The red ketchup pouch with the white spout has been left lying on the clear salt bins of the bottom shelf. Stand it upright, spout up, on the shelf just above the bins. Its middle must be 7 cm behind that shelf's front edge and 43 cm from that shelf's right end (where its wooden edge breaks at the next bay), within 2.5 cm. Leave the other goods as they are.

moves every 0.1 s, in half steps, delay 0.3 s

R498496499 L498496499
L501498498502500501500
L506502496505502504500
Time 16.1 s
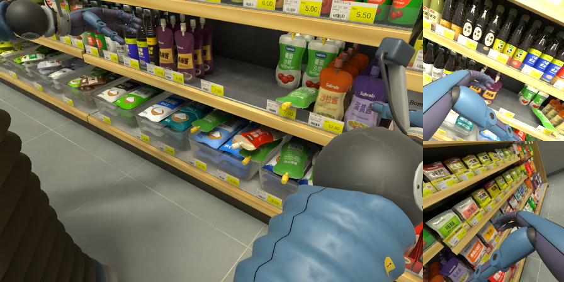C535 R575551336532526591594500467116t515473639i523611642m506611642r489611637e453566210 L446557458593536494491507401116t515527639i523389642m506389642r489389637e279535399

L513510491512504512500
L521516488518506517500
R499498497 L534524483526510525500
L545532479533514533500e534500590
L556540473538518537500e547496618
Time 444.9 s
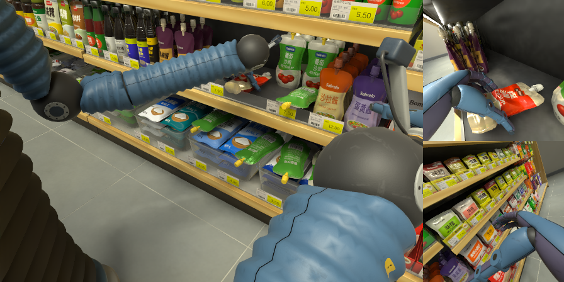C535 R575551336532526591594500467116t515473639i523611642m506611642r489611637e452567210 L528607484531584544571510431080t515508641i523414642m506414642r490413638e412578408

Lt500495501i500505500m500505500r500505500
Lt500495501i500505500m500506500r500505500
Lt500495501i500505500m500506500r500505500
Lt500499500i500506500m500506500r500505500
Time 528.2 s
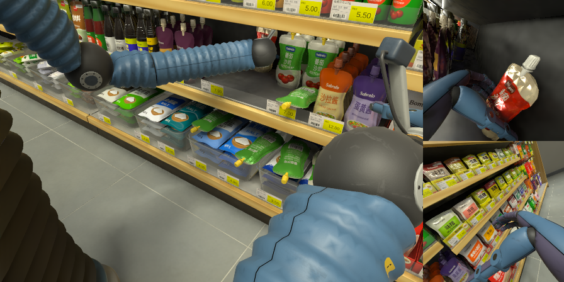C535 R575551336532526591594500467116t515473639i523611642m506611642r489611637e452567210 L545596526551544574581504442083t512523640i523425642m506425642r490417638e426567425

Lt500501500
hold
hold
Lt500499500
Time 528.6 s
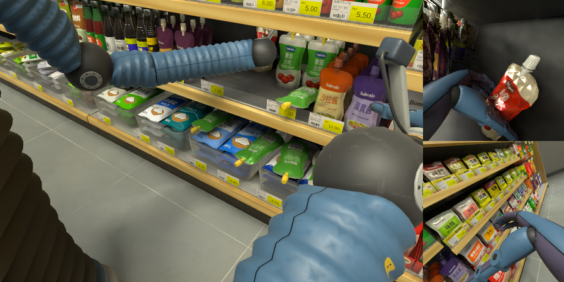C535 R575551336532526591594500467116t515473639i523611642m506611642r489611637e452567210 L545596526551544574581504442082t512522640i523425642m506425642r490417638e426567425

hold
hold
Lt500501500
hold
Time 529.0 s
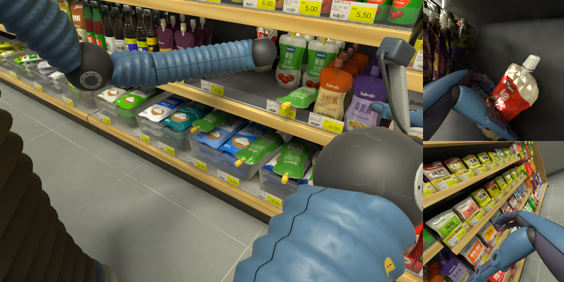C535 R575551336532526591594500467116t515473639i523611642m506611642r489611637e452567210 L545596526551544574581504442083t512523640i523425642m506425642r490417638e426567425

hold
Lt500499500
hold
hold
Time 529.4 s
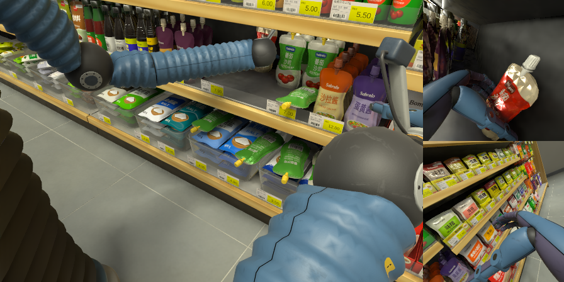C535 R575551336532526591594500467116t515473639i523611642m506611642r489611637e452567210 L545596526551544574581504442084t512523640i523425642m506425642r490417638e426567425

Lt500501500
hold
L500494500497500501500
L501494503497500503500t500499500
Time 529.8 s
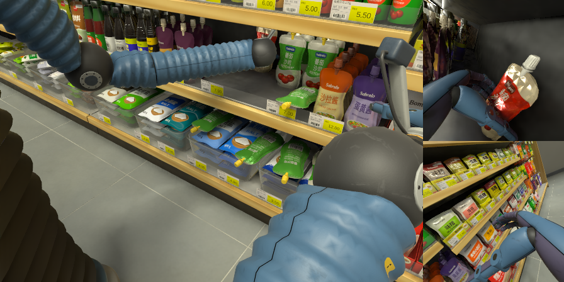C535 R575551336532526591594500467116t515473639i523611642m506611642r489611637e452567210 L545596526551544574581504442082t512522640i523425642m506425642r490417638e426567425

L501494503496502505500
L500494504493502506500
L502492505493502506500t500501500
L504492506493502506500
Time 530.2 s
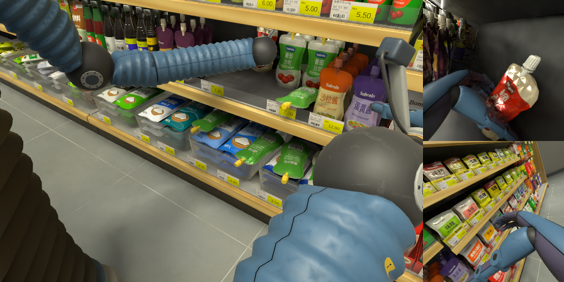C535 R575551336532526591594500467116t515473639i523611642m506611642r489611637e452567210 L546596527550547573581504441083t512522640i523425642m506425642r490417638e427567425

L502494505493502506500
L500494504494500504500t500499500
L501494503497500503500
L500496500
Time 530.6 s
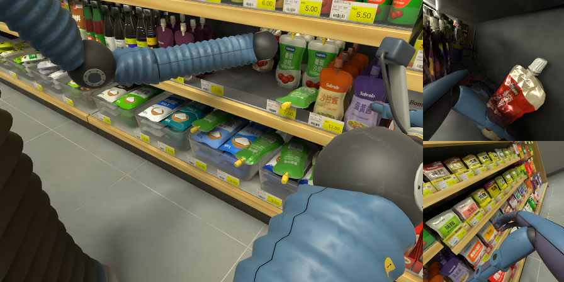C535 R575551336532526591594500467116t515473639i523611642m506611642r489611637e452567210 L546596528549552569580504440083t512523640i523425642m506425642r490417638e428566426

Lt500501500
hold
hold
Lt503498501i500501500m500501500r500501500
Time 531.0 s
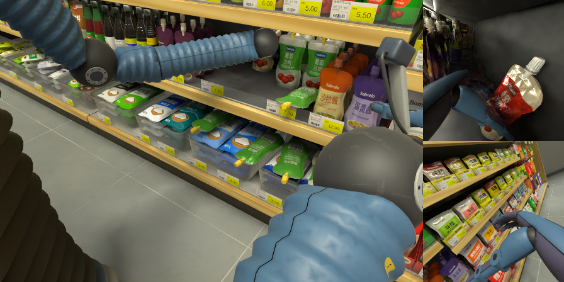C535 R575551336532526591594500467116t515473639i523611642m506611642r489611637e452567210 L546597528549554568580504440082t512522640i523425642m506425642r490417638e429565426

Lt503494501i500504500m500504500r500505500
Li500505500m500505500
Li500504500m500505500r500505500
Lt500495500i500504500m500505500r500506500
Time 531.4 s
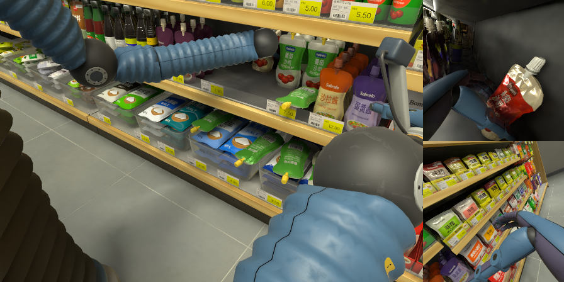C535 R575551336532526591594500467116t515473639i523611642m506611642r489611637e452567210 L546597528549554569580504440080t515521641i523426642m506426642r490419638e429565426

Lt500494503i500504500m500505500r500506500
Lt500491501i500504500m500505500r500506499
Lt500491500i500504500m500505500r500506499
Li500504501m500505500r500505500
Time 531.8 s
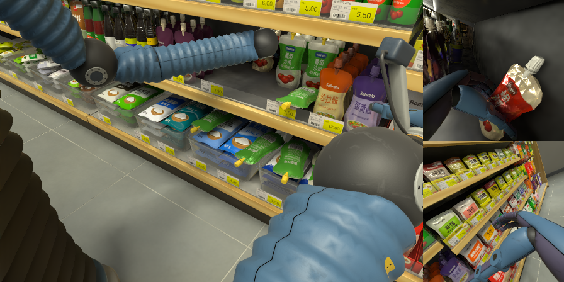C535 R575551336532526591594500467116t515473639i523611642m506611642r489611637e452567210 L547597528549554569580504440068t515515642i523432642m506432642r490426638e429565426

Lt500494500i500505500m500506499r500505500
Lt499500500i500506500m500506499r500505500
Li500507499m500507499r500506500
Li500507499m500506499r500505500
